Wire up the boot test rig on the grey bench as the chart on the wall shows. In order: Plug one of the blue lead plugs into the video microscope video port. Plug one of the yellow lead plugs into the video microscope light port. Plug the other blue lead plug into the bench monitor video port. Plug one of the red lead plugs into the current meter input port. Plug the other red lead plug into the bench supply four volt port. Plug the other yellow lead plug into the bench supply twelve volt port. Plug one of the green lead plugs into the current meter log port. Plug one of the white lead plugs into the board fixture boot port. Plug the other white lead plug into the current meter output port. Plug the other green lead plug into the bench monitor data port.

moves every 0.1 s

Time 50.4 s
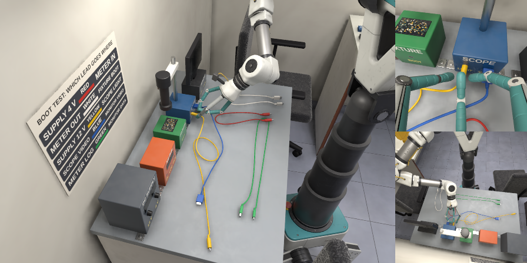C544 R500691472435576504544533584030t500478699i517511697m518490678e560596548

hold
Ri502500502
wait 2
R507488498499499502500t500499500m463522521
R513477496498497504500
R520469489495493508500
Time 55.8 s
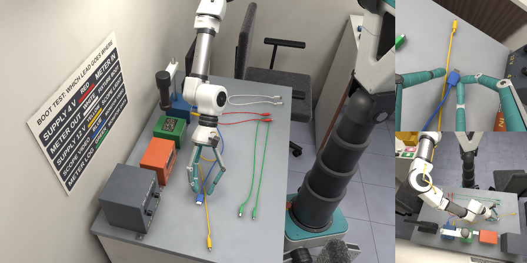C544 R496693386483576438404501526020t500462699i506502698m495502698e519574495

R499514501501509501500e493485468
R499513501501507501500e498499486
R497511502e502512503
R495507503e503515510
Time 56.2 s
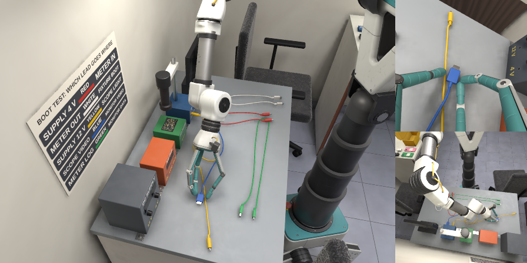C544 R495697387479577440406500533020t500462699i506502698m495502698e518571486

R492503503
R493502502
R494502501
R497502500
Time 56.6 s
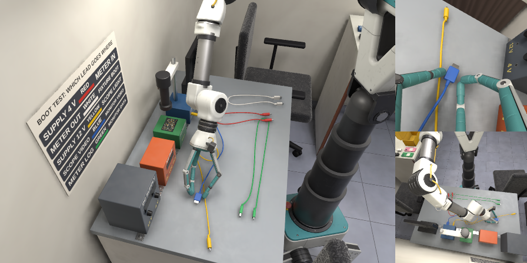C544 R492698388478577440406500533020t500462699i506502698m495502698e518574489

R499502500
Rm502500499
Rm503501499
Rm503502499
Rm501501500
Ri496500499
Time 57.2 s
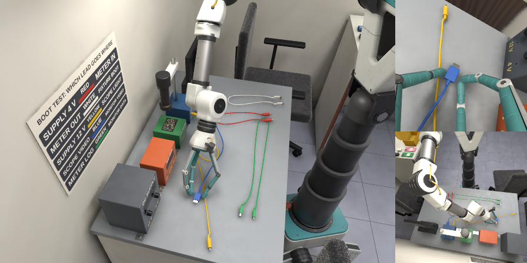C544 R492699388478577440406500534019t500462699i507502698m497501697e519576490

Rt500505500i497500501m500500502
hold
Rt500505500i496500501m501500502
Rt500505500i495499500
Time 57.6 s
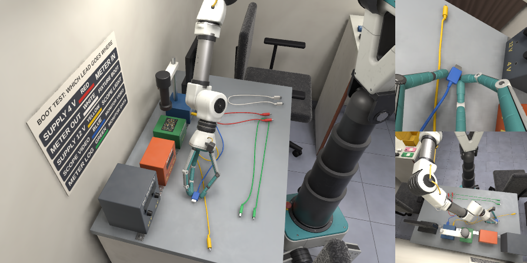C544 R492699388478577440406500534016t500467699i507502701m497501699e518575490

Rt500505500i495499499
Rt500505500
Rt500511497i482492492m514492493
Rt500522493i468483482m528484484
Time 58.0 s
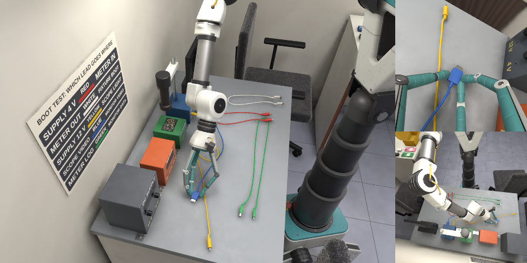C544 R492699388478577440406500534012t500471699i506501700m498501699e518575490

Rt500532488i457477472m539478474
Rt500528490i461480476m535480478
Rt500520494i468484483m527484485
R502499498
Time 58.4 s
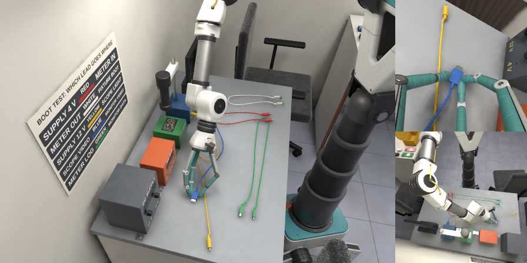C544 R492699388478577440406500534010t500473698i506501700m499501698e519576490

R503499498
hold
hold
R503499499
R503499499
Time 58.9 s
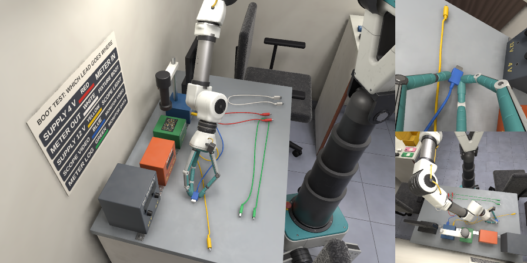C544 R492699388478577440406500534010t500473698i506501700m499501698e518575489

hold
hold
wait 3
R502487499
R503474501498501499500
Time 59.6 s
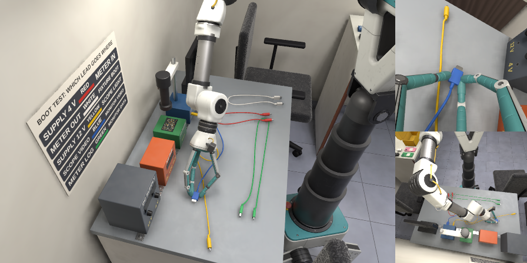C544 R493699388478577440406500534010t500473698i506501700m499501699e518575489

R504460512494504496500
R508454526489507493500
R511453543485510490500
R513456555483512489500t500521494i467482481m529483483
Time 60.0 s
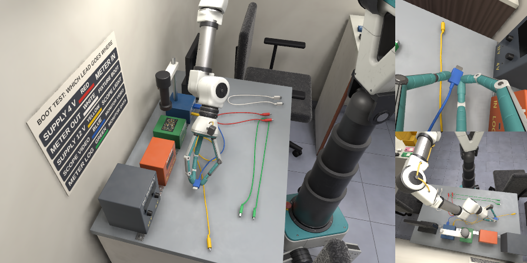C544 R494685394479572434408509539010t500473698i506501700m499501699e522571505

R514463562483514489500t500525492i463480478m532481480
R515469564484515490500t500528491i459478475m536479477
R516477564485517491500t500529490i458477473m537478475
R516482562486518491500
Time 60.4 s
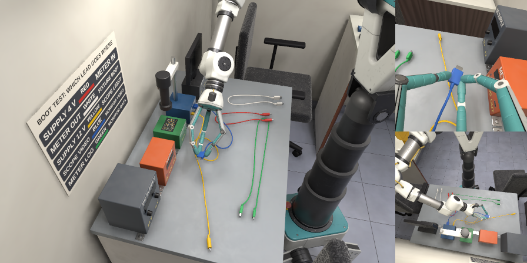C544 R498675413476562426418528550010t500474698i506501700m499501698e543583539

R515488557488519492500m537478476
R515491551490518493500
R513494545492517494500
R512495541493516494500t500526492i461480476m533480479
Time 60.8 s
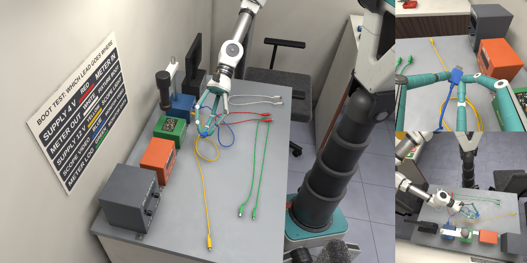C544 R502671431466556424432541561010t500474698i506501700m500501698e567591555

R511496538494516494500t500519495i468484483m526484485
R512497537495517495500
R512498537496518495500
R513498538497518495500
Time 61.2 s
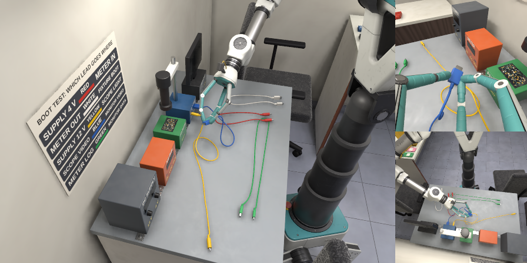C544 R505671444456554428447549569010t500473698i506501700m499501698e583592562

R513499542499520494500
R514500545500522494500
R515500547502524494500
R516501548504524494500
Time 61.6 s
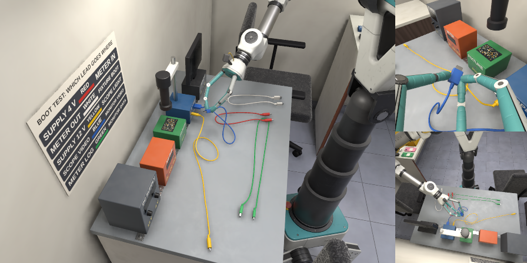C544 R508671460444557439468552579010t500473698i506501700m499501698e595587567

R516501547507524494500
R516503546509523494500
R516505546511523494500
R517507547513522495500
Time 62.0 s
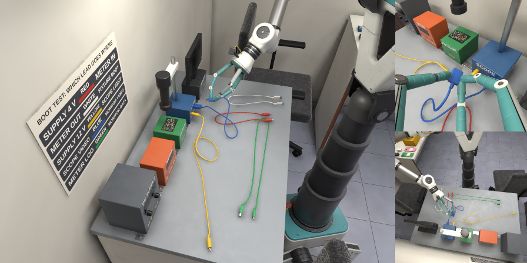C544 R513672477435565460492547588010t500473698i506501700m499501698e595574569

R518509547515521495500t500521494i466483481m529483484
R518511546516520495500t500520494i468484482m527484485
R519514546518519495500
R518517547519519495500t500521494i466483481m529483483
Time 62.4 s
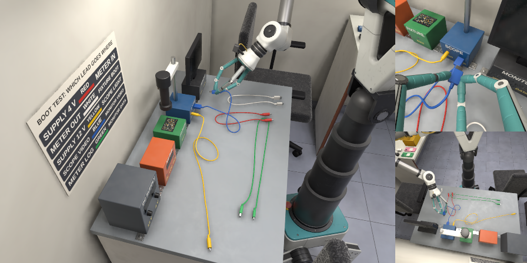C544 R518677494433573486515532594010t500473698i506501700m499501698e595570570

R512523546519518495500
R503529544519517495500
R490530534516513495500
R480526522513510496500
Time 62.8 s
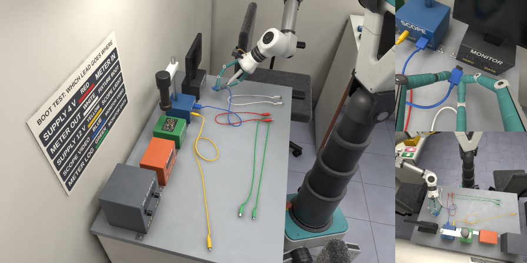C544 R519685510437577513533512594010t500473698i506501700m499501698e599582569

R480517510t500525492i463480478m532481480
R487509503t500520495i468484483m527484485
R495503500502501500500
hold
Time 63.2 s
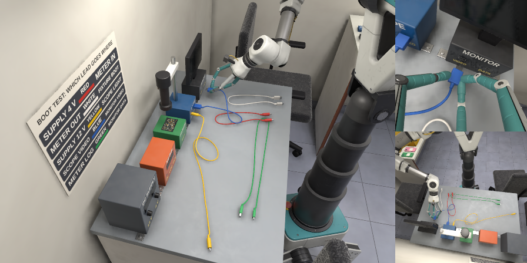C544 R514690514440577521538504592010t500473698i506501700m499501698e600593566

hold
hold
hold
R496498501503498498500
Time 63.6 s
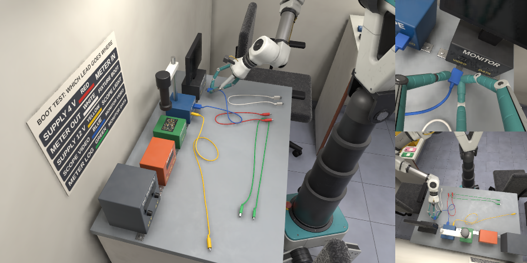C544 R514690514440577522538504592010t500473698i506501700m499501698e601593566

R492497503505495497500t500523493i465482480m530482482
R488497504507494496500i464481479m531482481
R488497504506494496500t500524493
R492498502504496497500
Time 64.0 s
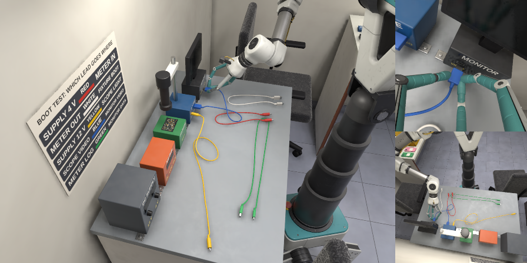C544 R511690515442578523533497594010t500473698i506501700m499501698e599594565

hold
R499498499501499499500
R500498499
hold
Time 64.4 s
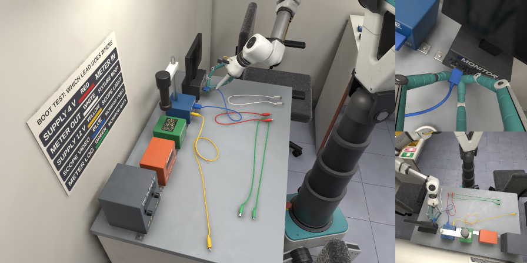C544 R510690515442578523531495595010t500473698i506501700m499501698e598593565

hold
R500499499t500527491i460479476m534480478
R498499499501500500500t500530490i458478473m537478476
R497499500i457477473
R495498500m538477475
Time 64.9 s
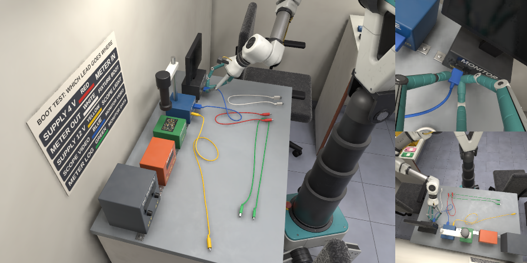C544 R510690516442578524531494595010t500474698i506501700m499501698e598594565

R495498499504500499500i457477472
R495498499507500499500
R495498499505500499500t500534487i452475467m542475470
R496499500502500500500t500539485i448472462m547472465
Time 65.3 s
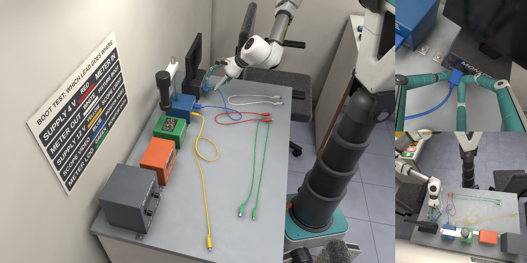C544 R509689516443578527531489595009t500474697i505501700m499501698e597598563

R496499501499500501500t500542482i444470456m551470459
hold
Rm550469460
Ri444469456
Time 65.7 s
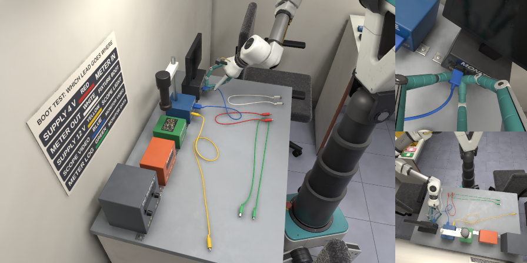C544 R509689516443578526531491595009t500476696i505502700m500502698e597597564

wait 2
R496499501
R494500501499500501500
R493500501502500500500
R492500501505500499500e493507496
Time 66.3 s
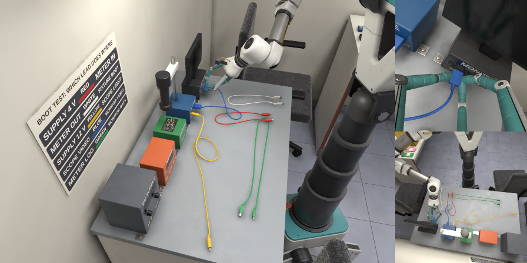C544 R508689516443578526530491595009t500476696i505502700m500503698e597597564

R491500501t500540484
R491500501503501500500
R491500502500501501500
R491500503498501502500
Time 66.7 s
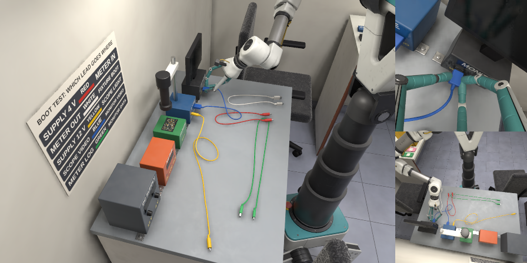C544 R508690515444578528530487594009t500476696i504503700m499503698e596598563

hold
hold
hold
hold
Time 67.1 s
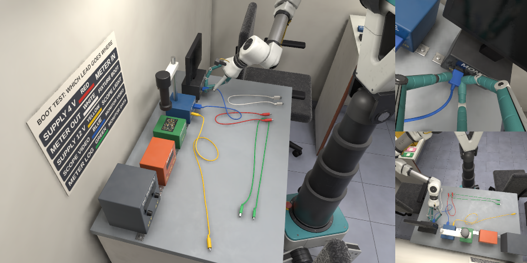C544 R508690516443578527531490595009t500476696i504503700m499503698e596597563

R491499502
R490500502
hold
R489500502
R489500502501500500500
R489499502502500500500
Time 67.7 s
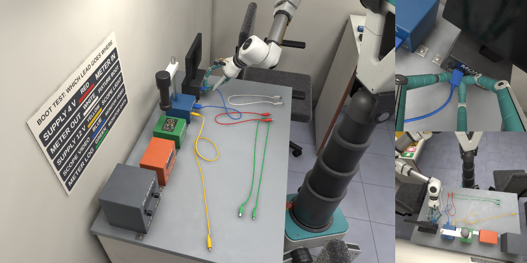C544 R507690516444578527530489595009t500476696i504503700m499503698e596597563

hold
R492499501
R492499501501501501500
hold
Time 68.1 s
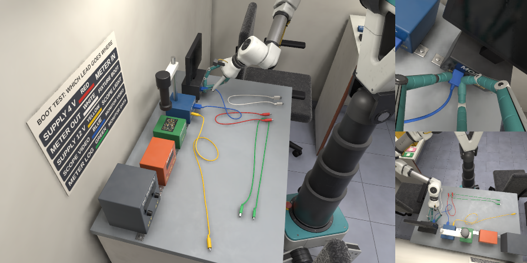C544 R507690516444578528530488595009t500476696i504503700m499503698e596598563

hold
hold
R495499501
R499499500
R501499499
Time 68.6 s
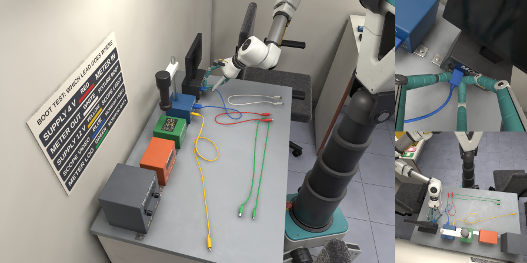C544 R507690516444578528531488594009t500476696i504503700m499502698e596599563

R503499498
hold
hold
hold
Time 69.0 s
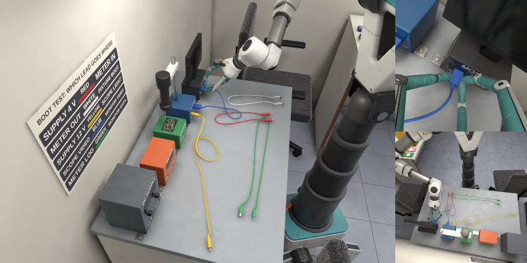C544 R507690516444578528531488594009t500476696i505503700m499503698e596599563

hold
hold
R502499498
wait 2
Rt500536486i450471463m545472466
Rt500520495i476486484m519486487
R503499499t500500501i509506497m486506499
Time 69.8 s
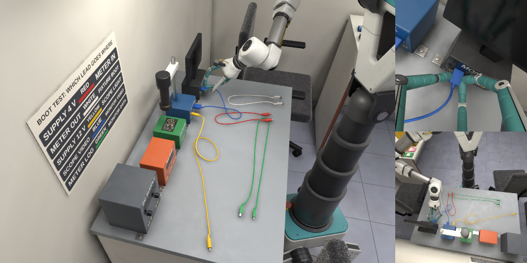C544 R507690516444577529531488594011t500476697i506504700m499504698e596599563

Rt500493503i522513499m474513501
Rt500492503m474512502
Rt500492502m482509502
Rt500498501i509504502m495502501
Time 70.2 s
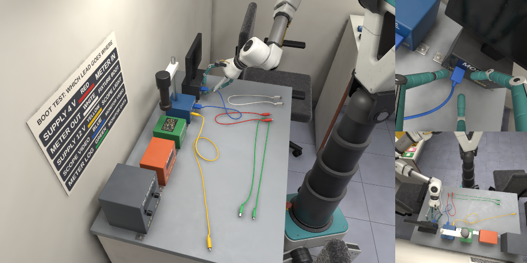C544 R508690515444578528531488594048t500467700i521514698m472516699e596599563

Rt500501500i509503502
Ri510504502
Ri510504502
R500493501500501500500i511504502
R503485500499503499500i512504502
R506479499497507498500i513504502
